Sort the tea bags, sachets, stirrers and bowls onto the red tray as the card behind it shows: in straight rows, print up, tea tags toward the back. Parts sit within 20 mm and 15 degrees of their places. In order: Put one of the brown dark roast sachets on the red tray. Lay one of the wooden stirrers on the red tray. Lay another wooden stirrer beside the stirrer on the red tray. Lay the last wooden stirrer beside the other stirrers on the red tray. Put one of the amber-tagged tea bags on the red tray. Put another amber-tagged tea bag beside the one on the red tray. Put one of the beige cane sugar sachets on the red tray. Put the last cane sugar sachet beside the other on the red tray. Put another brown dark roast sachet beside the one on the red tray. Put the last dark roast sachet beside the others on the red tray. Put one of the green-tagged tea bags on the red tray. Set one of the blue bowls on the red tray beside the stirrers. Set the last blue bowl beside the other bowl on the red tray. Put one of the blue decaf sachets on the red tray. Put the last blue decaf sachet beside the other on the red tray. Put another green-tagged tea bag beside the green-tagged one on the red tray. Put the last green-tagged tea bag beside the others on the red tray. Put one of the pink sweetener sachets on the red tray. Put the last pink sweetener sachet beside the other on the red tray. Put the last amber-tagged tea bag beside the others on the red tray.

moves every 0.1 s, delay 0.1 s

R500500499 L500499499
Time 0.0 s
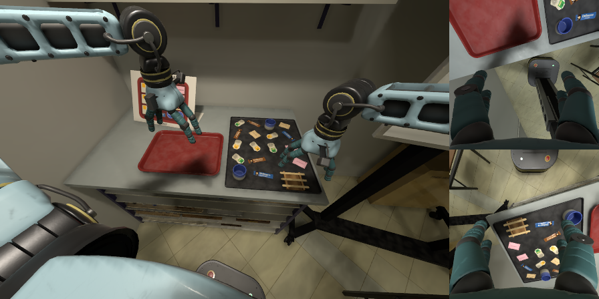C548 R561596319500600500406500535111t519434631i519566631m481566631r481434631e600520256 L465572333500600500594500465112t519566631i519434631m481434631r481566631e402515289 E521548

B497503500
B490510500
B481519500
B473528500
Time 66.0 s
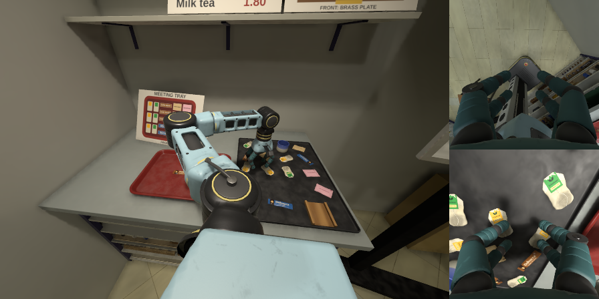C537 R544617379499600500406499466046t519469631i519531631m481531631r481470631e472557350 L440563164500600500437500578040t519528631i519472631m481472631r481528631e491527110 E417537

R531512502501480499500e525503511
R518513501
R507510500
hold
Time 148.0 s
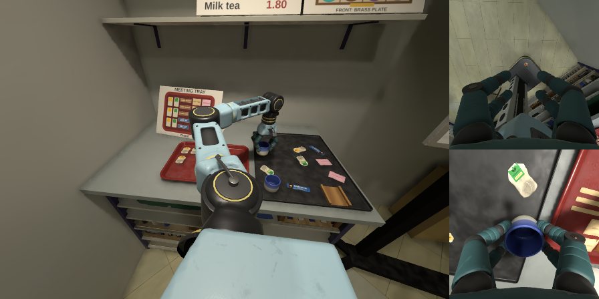C537 R547609400500600500401500488036t519474631i519527631m481531631r481470631e486556355 L440563164500600499437500578040t519528631i519472631m481472631r481528631e491527110 E417537

hold
R489499493
R475499486
R456499476
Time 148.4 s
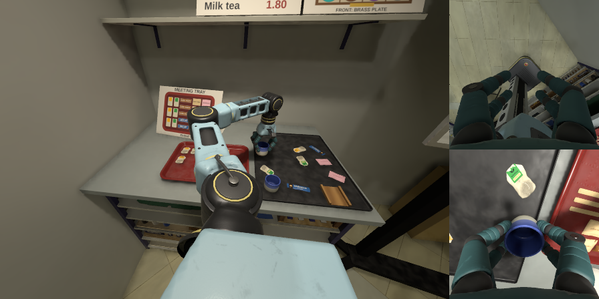C537 R542609397500600500401500488036t519474631i519526631m481531631r481470631e481556354 L440563164500600499437500578040t519528631i519472631m481472631r481528631e491527110 E417537

R442499469
R433499464
R430499462
R430500461e441502450
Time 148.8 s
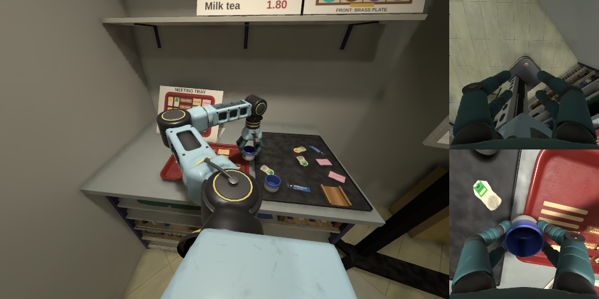C537 R520609386500600501401501488036t519474631i519526631m481531631r481470631e461555342 L440563164500600499437500578040t519528631i519472631m481472631r481528631e491527110 E417537

R433502463e448504447
R440506466
R448511471
R462517478
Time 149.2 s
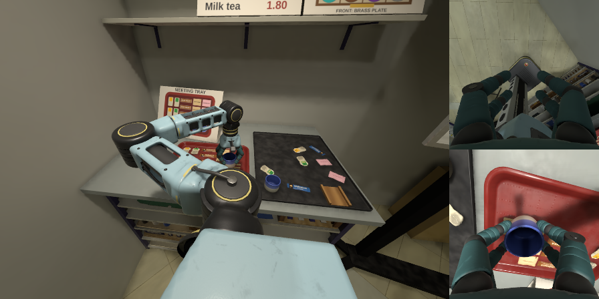C537 R501611376501600501401501488036t519474631i519526631m481531631r481470631e445556324 L440563164500600499437500578040t519528631i519472631m481472631r481528631e492527111 E417537

R475521486
R487521492
R495518496
R499511499
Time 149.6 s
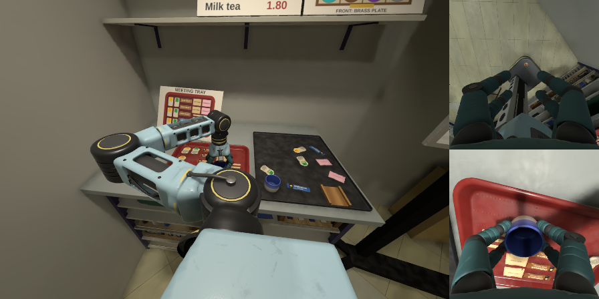C537 R495619372500600500401500488036t519474631i519526631m481531631r481470631e441558318 L440563164500600500437500578040t519528631i519472631m481472631r481528631e491527110 E417537

R500506500t500504499i501492498m501489498r501511498
Rt500502500i500497500m500496500r500504500
Rt500499500i500501500m500501500r500499500
Rt500497500i500503500m500503500r500497500
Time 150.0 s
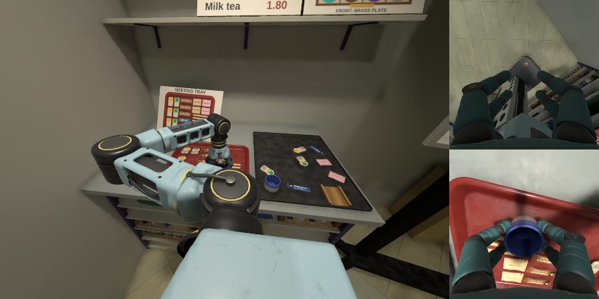C537 R494620372500600500401500488039t519473631i519528631m481532631r481468631e441559318 L440563164500600500437500578040t519528631i519472631m481472631r481528631e491527110 E417537

Rt500495500i500505500m500505500r500495500
Rt500492500i500508500m500506500r500494500
Ri500506500m500504500r500497500
Rt500496500m500499500r500500499
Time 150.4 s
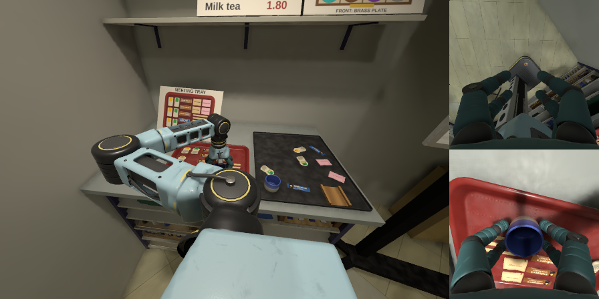C537 R494620372500600500401500488052t519465631i519534631m481537631r481463631e441559318 L440563164500600500437500578040t519528631i519472631m481472631r481528631e491527110 E417537

Rm500498500r500501500
Rr500501500
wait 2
R501488499
R504475499t500496500i500504500m500504500r500497500
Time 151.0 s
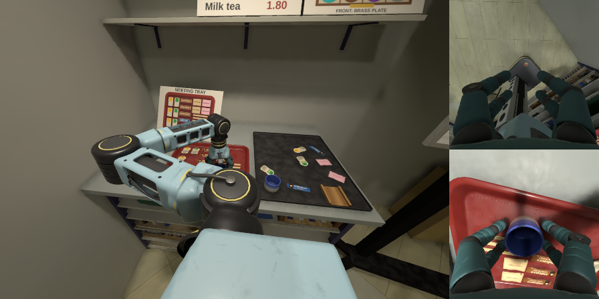C537 R494620372500600500401500488054t519465631i519535631m481535631r481464631e441559318 L440563164500600500437500578040t519528631i519472631m481472631r481528631e491527110 E417537

R517468494
R534468488r500497500
R552478482
R564488478
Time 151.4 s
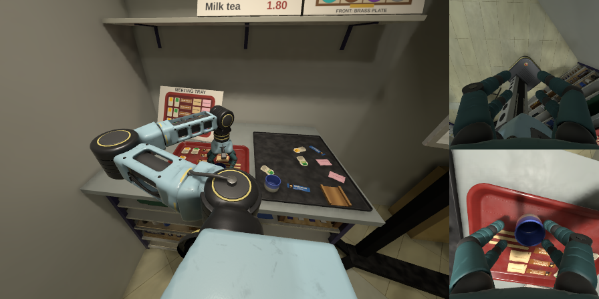C537 R504609369500600500401500488061t519461631i519538631m481539631r481462631e444555323 L440563164500600500437500578040t519528631i519472631m481472631r481528631e492527111 E417537

R571496476e531497543
R573499474e538501546
R572501474
R569501475
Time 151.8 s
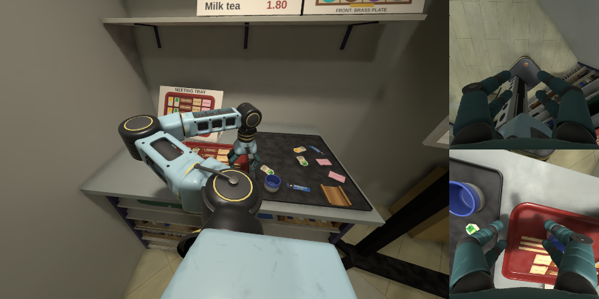C537 R528608361499600500401499488061t519461631i519539631m481539631r481462631e456553338 L440563164500600500437500578040t519528631i519472631m481472631r481528631e491527110 E417537

R561502478500499499500
R551504481
R536506486
R523508491
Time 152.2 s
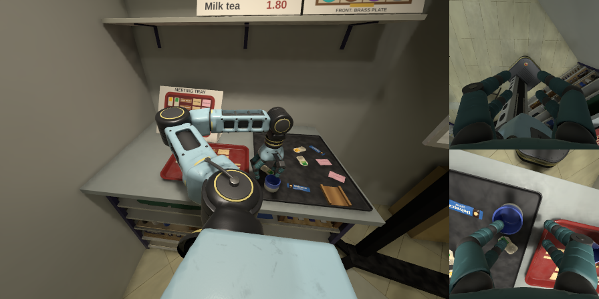C537 R544609355499600500401499487061t519461631i519539631m481539631r481462631e470553349 L440563164500600500437500578040t519528631i519472631m481472631r481528631e491527110 E417537

hold
R505503498
hold
hold
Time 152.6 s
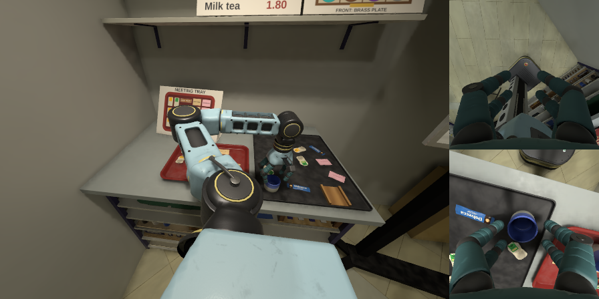C537 R548610354500600500401500487061t519461631i519539631m481539631r481462631e473553350 L440563164500600500437500578040t519528631i519472631m481472631r481528631e491527111 E417537

hold
R502509501
R503518502
R502523502
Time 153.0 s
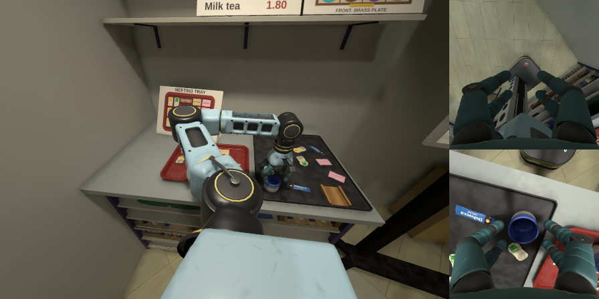C537 R549613354500600500401500487061t519461631i519539631m481539631r481462631e473553351 L440563164500600500437500578040t519528631i519472631m481472631r481528631e491527111 E417537

R501521500
R501516500
R501510499
R500505499
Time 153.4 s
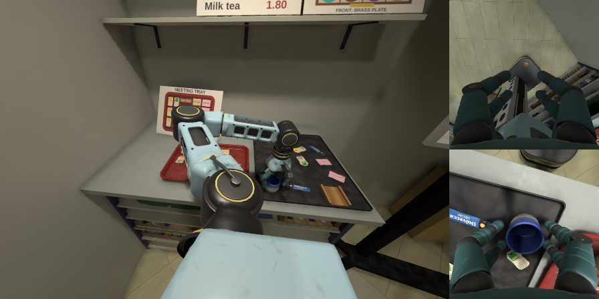C537 R549619354500600500401500487061t519461631i519539631m481539631r481462631e474553351 L440563164500600500437500578040t519528631i519472631m481472631r481528631e491527110 E417537

hold
hold
Rt500505500i500495500m500495500r500505500
hold
Rt500505500i500495500m500495500r500505500
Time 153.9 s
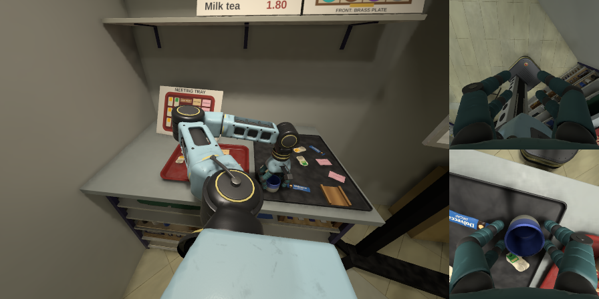C537 R549620354500600500401500487058t519463631i519537631m481538631r481463631e474553351 L440563164500600500437500578040t519528631i519472631m481472631r481528631e491527111 E417537

Rt500505500i500495500m500495500r500505500
Rt500505500i500495500m500495500r500505500
Rt500505500i500495500m500495500r500505500
Rt500505500i500495500m500495500r500505500
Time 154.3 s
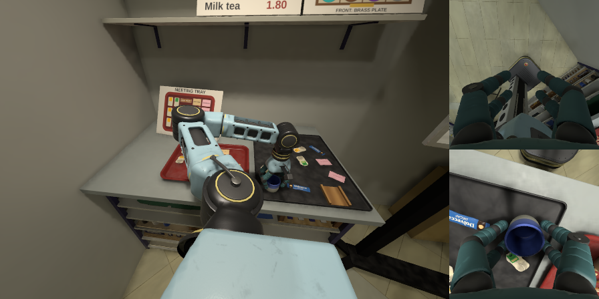C537 R549620354500600500401500487046t519469631i519531631m481532631r481469631e474553351 L440563164500600500437500578040t519528631i519472631m481472631r481528631e491527111 E417537

Rt500505500i500495500m500499500r500501500
Rt500505500i500495500
Rt500502499i500496499m500495499r500505499
Rt500505499i500491498m500489498r500511498
Rt500508498i500486497m500484497r500516497
hold
R501496500m500486497r500514497
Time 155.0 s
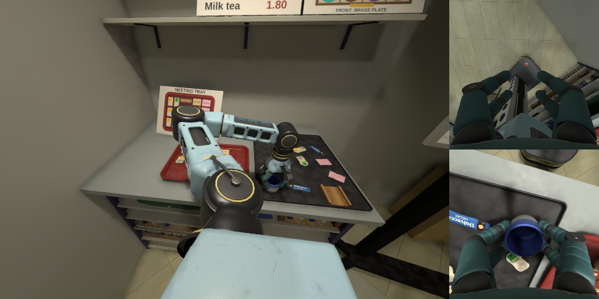C537 R549620354500600500401500487038t519473631i519528631m481530631r481471631e474553351 L440563164500600500437500578040t519528631i519472631m481472631r481528631e491527110 E417537

R501492500
R501486500i500488497
R500482499
R500481499
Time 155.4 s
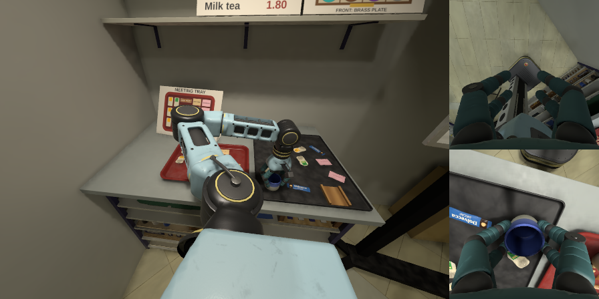C537 R549615354500600500401500487038t519473631i519528631m481530631r481471631e473553351 L440563164500600500437500578040t519528631i519472631m481472631r481528631e491527110 E417537

R500482499
R501488499
hold
hold
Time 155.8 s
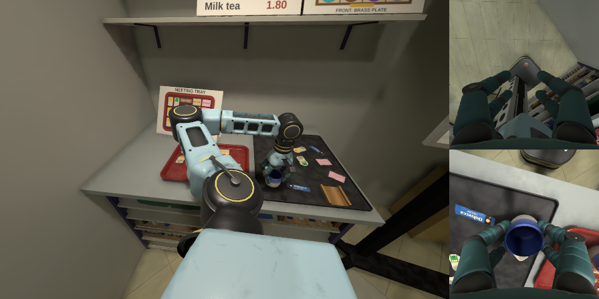C537 R549611354500600500401500487038t519473631i519528631m481530631r481471631e473553350 L440563164500600500437500578040t519528631i519472631m481472631r481528631e491527110 E417537

hold
R500499500
hold
R495499502
R486498506
R473498511500493500500e474502486
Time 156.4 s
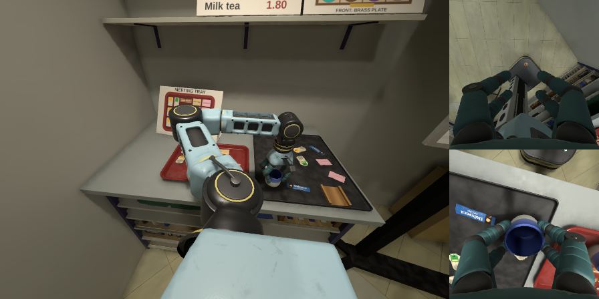C537 R547611355500600500401500487038t519473631i519528631m481530631r481471631e471553350 L440563164500600500437500578040t519528631i519472631m481472631r481528631e491527110 E417537

R461497517500480500500e465501479
R455497519500468500500e463500475
R455497519500460501500e467498475
R457498518500457501500
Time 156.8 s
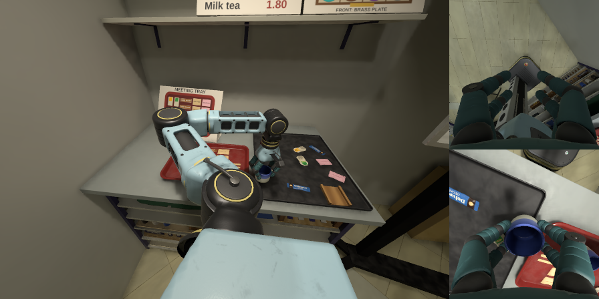C537 R533610361501600500410500457038t519473631i519528631m481530631r481471631e460553342 L440563164500600499437500578040t519528631i519472631m481472631r481528631e491527110 E417537

R459500518500455501500
R459503517500457501500
R461507517500459501500
R467513514500467500500
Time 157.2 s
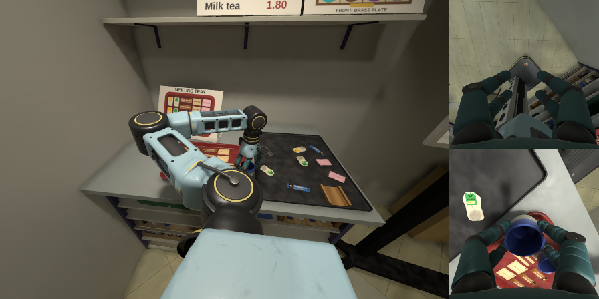C537 R520611366500600500438500422038t519473631i519528631m481530631r481471631e451552333 L440563164500600499437500578040t519528631i519472631m481472631r481528631e491527111 E417537

R477518510501478500500
R487520506501488501500
R494517502
R499512500
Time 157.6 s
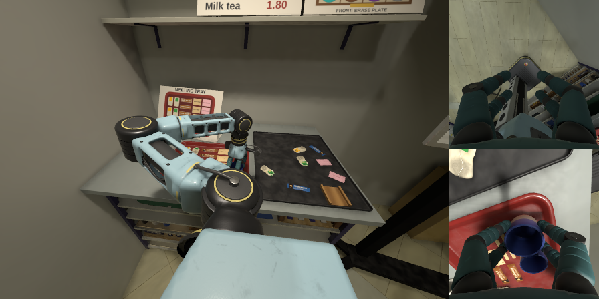C537 R512618370500600500461500408038t519473631i519528631m481530631r481471631e449553330 L440563164500600500437500578040t519528631i519472631m481472631r481528631e491527110 E417537

hold
R501503500500500500500t500504499i500494499m500493499r500507499
R501501500t500499500i500499500m500499500r500499500
Rt500498500i500502500m500502500r500498500
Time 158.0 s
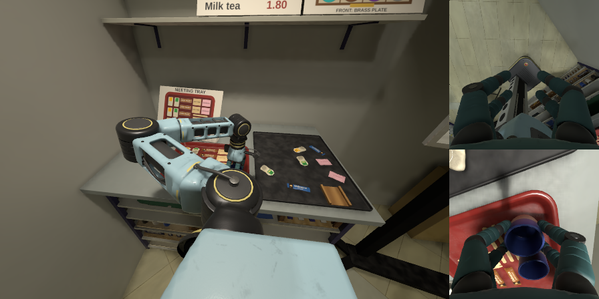C537 R512620370500600500461500408039t519473631i519528631m481530631r481471631e449554330 L440563164500600500437500578040t519528631i519472631m481472631r481528631e491527111 E417537

Rt500496500i500504500m500504500r500496500
Rt500493500i500507500m500506500r500495500
Rt500493500i500507500m500506500r500495500
Rt500496500i500504500m500502500r500497500
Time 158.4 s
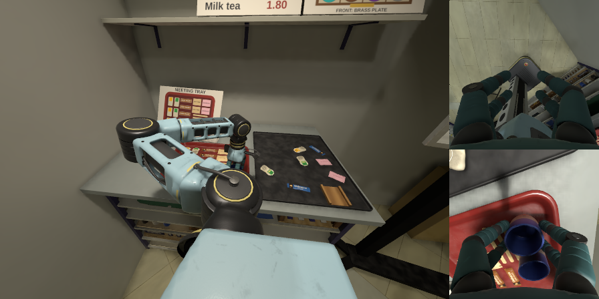C537 R512620370500600500461500408049t519467631i519532631m481534631r481466631e449554330 L440563164500600500437500578040t519528631i519472631m481472631r481528631e491527111 E417537

Rr500499500
hold
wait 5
R502487500
R505474499t500506500i500494500m500494500r500506500
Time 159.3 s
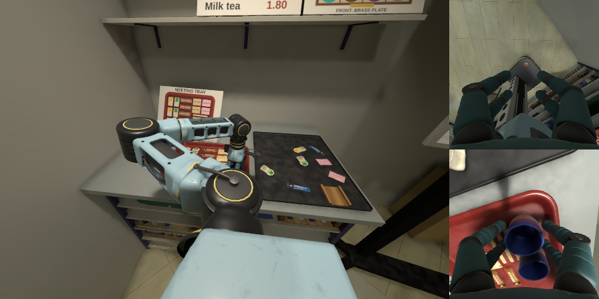C537 R513618370500600500461500408054t519465631i519535631m481535631r481465631e449553330 L440563164500600500437500578040t519528631i519472631m481472631r481528631e491527110 E417537

R520467495500499500500t500512500i500488500m500488500r500512500
R538469490500498500500t500512500i500488500m500488500r500512500
R557479486500497500500t500501500i500497499m500497499r500503499e533496534
R570489483500496500500t500505499i500492498m500491498r500509498e546500542
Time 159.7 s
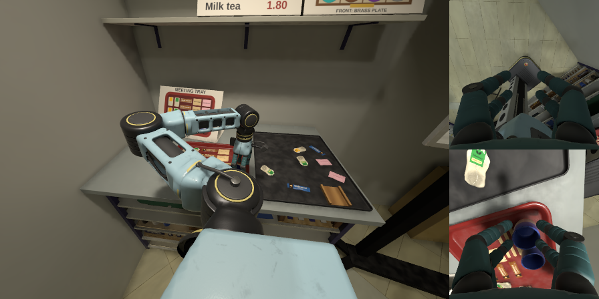C537 R526608367500600500463500407035t519474631i519525631m481526631r481474631e454550336 L440563164500600500437500578040t519528631i519472631m481472631r481528631e492527111 E417537

R577496481500496500500t500501500i500498500m500497500r500503500
R579499480500496500500t500506499i500492499m500492499r500508499
R579500479500496499500t500502501i500499501m500499501r500501501
R579502479500496499500t500502500i500497500m500497500r500503500
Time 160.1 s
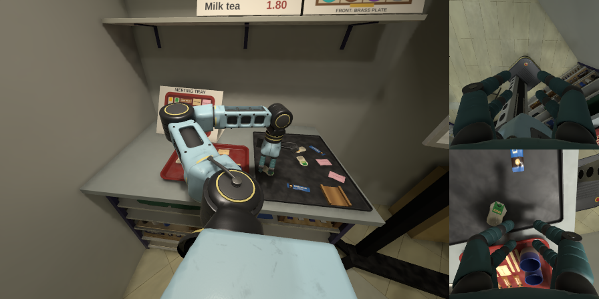C537 R549608362499600500467500405025t519479630i519520630m481520630r481480631e474551351 L440563164500600500437500578040t519528631i519472631m481472631r481528631e491527110 E417537

R576508479500496499500t500499501i500501501m500501501r500499501
R571515481500497499500t499500500m500501500r500499500
R555525485500498499500
R537532489500498498500i500501500
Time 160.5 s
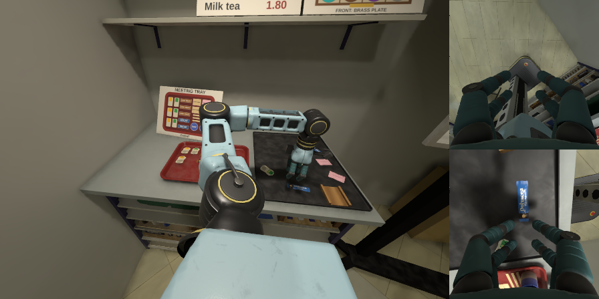C537 R574614355498600499471499404026t518478631i519521631m481521631r481479631e497554357 L440563164500600500437500578040t519528631i519472631m481472631r481528631e491527110 E417537

R519531495
R507525498
R502515499
hold
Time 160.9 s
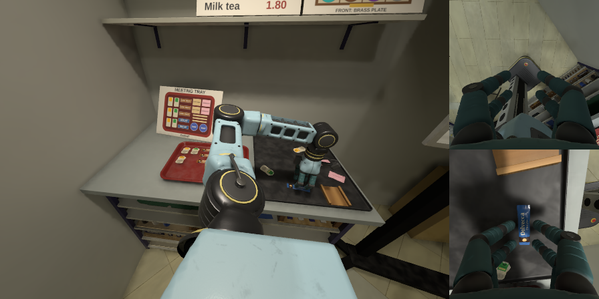C537 R578621354500600500472500404026t518479631i519521631m481521631r481479631e503555357 L440563164500600500437500578040t519528631i519472631m481472631r481528631e491527110 E417537

hold
hold
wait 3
R499499500
hold
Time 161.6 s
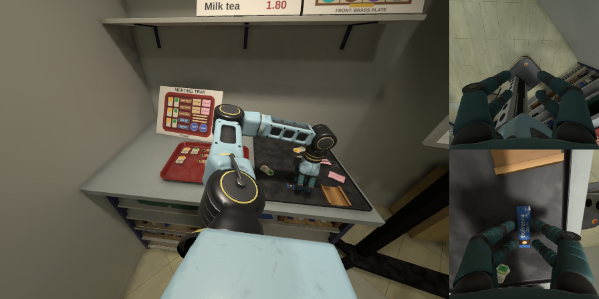C537 R578622355500600500472500404026t518479631i519521631m481521631r481479631e502555357 L440563164500600500437500578040t519528631i519472631m481472631r481528631e491527110 E417537

hold
hold
R499507500
R499513500500499500500
R499514500
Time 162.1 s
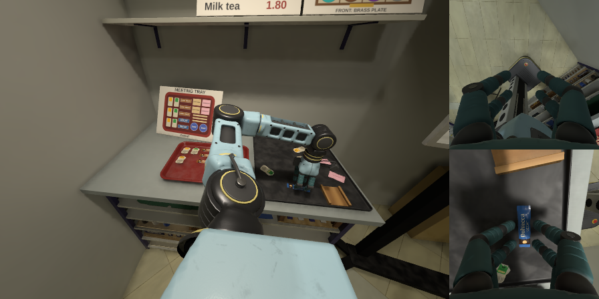C537 R577623355500600500472500404026t518479631i519521631m481521631r481479631e502555357 L440563164500600500437500578040t519528631i519472631m481472631r481528631e491527110 E417537

R500510500
R500505500
hold
Rt501505500i500495500m500496500r500504500
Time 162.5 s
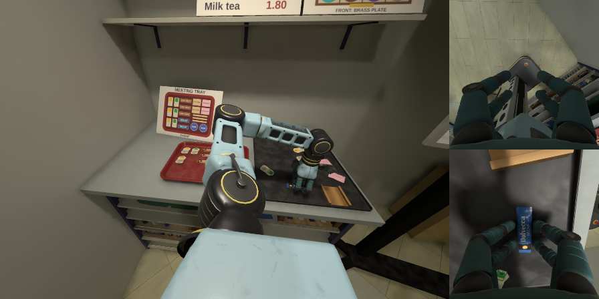C537 R577626355500600500473500404026t518479631i519521631m481521631r481479631e503555358 L440563164500600500437500578040t519528631i519472631m481472631r481528631e491527110 E417537

hold
hold
Rt500505500i500495500m500496500r500505500
Rt500505500i500495500m500496500r500505500
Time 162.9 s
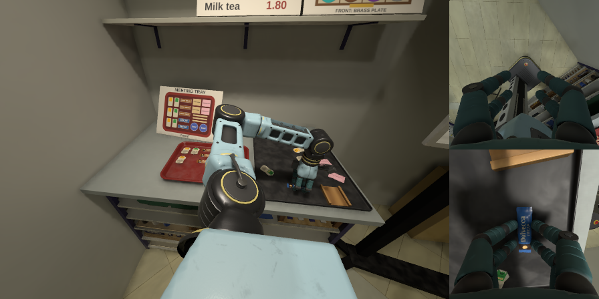C537 R577626355500600500473500404017t519484631i519517631m481517631r481480631e503555358 L440563164500600500437500578040t519528631i519472631m481472631r481528631e491527110 E417537

Ri500495500m500496500r500505500
Rt500499500i500500499m500496500r500501500
Rt500503499i500495498m500496499r500506498
Rt500506497i500490496m500492497r500511496
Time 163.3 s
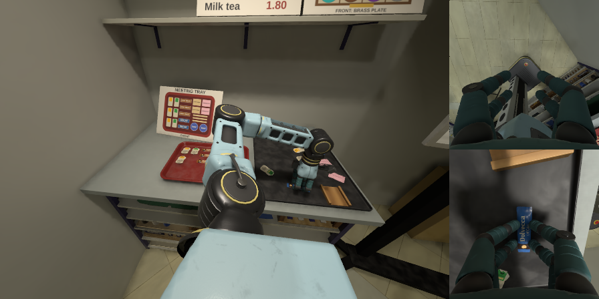C537 R578626355500600500473500404013t519486631i519515631m481514631r481480632e503555358 L440563164500600500437500578040t519528631i519472631m481472631r481528631e491527111 E417537

Rt500508497i500489496m500491496r500513495
Rt500506498i500492497m500493497r500509497
R500498500i500493498m500495498
R500494500
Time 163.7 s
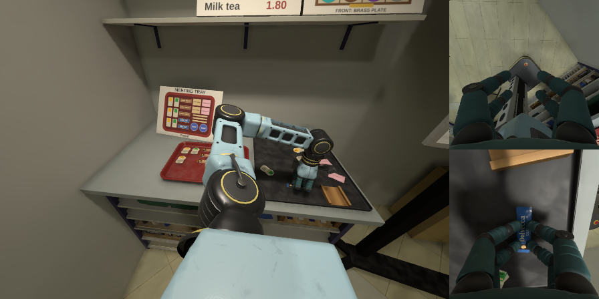C537 R577626355500600500473500404005t519489630i519511630m481510629r481488629e503555357 L440563164500600500437500578040t519528631i519472631m481472631r481528631e491527110 E417537

R500487499
R500481499
R500477499
R500475499
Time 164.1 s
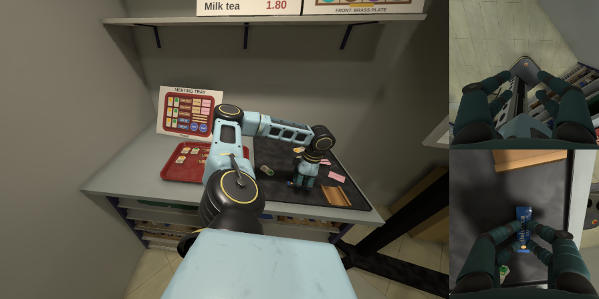C537 R577621355500600500473500404005t519489630i519510630m481510629r481488629e502555357 L440563164500600500437500578040t519528631i519472631m481472631r481528631e491527110 E417537

R500482500
R500490500
hold
hold
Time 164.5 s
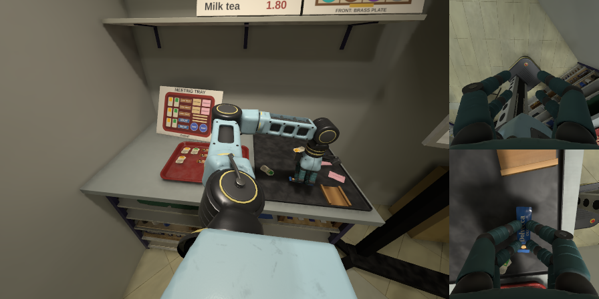C537 R577616355500600500473500404005t519489630i519510630m481510629r481488629e501555357 L440563164500600500437500578040t519528631i519472631m481472631r481528631e491527110 E417537

hold
R500487499
R499473500
R494454502500499501500
R486444506500498501500
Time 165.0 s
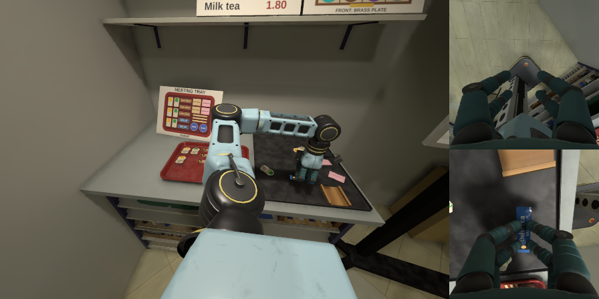C537 R577608355500600500473500404005t519489630i519510630m481510629r481488629e501554357 L440563164500600500437500578040t519528631i519472631m481472631r481528631e491527110 E417537

R469448515e475498498
R453461523500498500500e459498495
R440477530500497501500e447499491
R433490533500497501500e443498486
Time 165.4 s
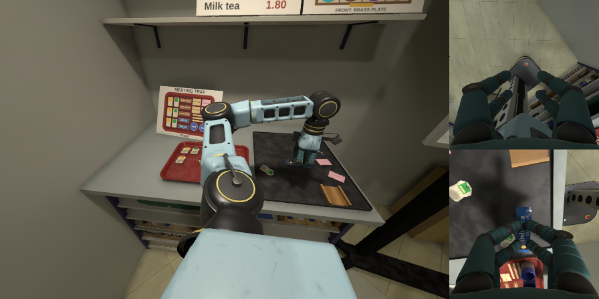C537 R566594361501600500476500403005t519489630i519510630m481510629r481488629e488553356 L440563164500600500437500577040t519528631i519472631m481472631r481528631e491527111 E417537

R430497533500497501500e439490479
R429499532500497501500e443489475
R428499530500497501500
R427499527500497501500e450492468
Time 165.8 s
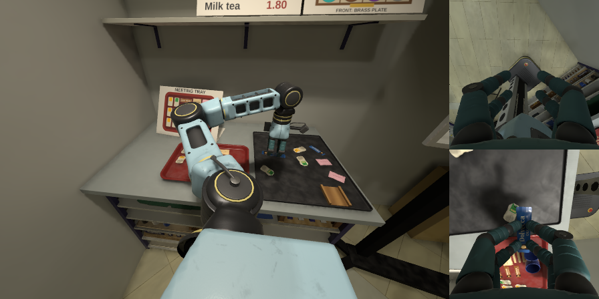C537 R539593373501600500479500402005t519489630i519510630m481510629r481488629e469551348 L440563164500600499437500578040t519528631i519472631m481472631r481528631e491527110 E417537

R426500522500496501500e453489464
R424500517
R423499511501496501500
R423499505
